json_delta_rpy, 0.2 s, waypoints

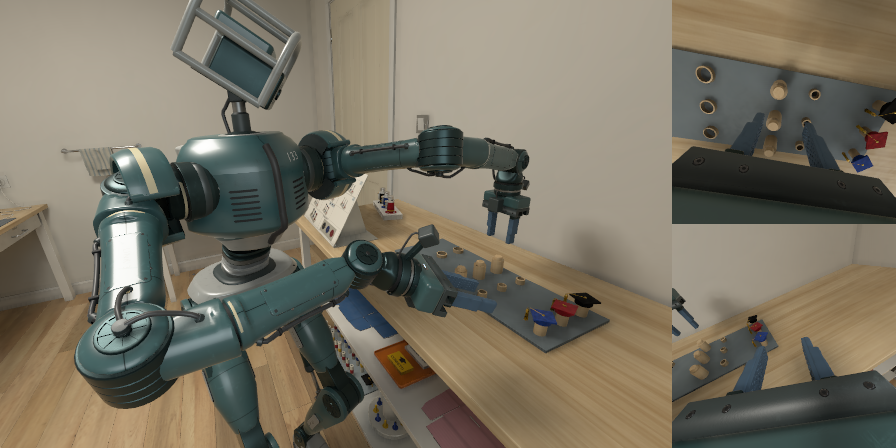R 509 142 190, 59 73 -34, 77 -64 -2, 48. L 395 553 138, 0 0 -100, 93 -38 0, 54. Base. Camera 677 -312 484, -70 62 -34, 67 74 -5

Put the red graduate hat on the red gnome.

{"right": {"position": {"x": 0.1, "y": 0.0, "z": 0.0}}, "left": {"position": {"x": 53.7, "y": -31.4, "z": -4.0}, "rotation": {"roll": 0.0, "pitch": 0.0, "yaw": 8.0}}, "base": {"forward": -0.2, "left": 0.1, "turn_left": 0.0}}
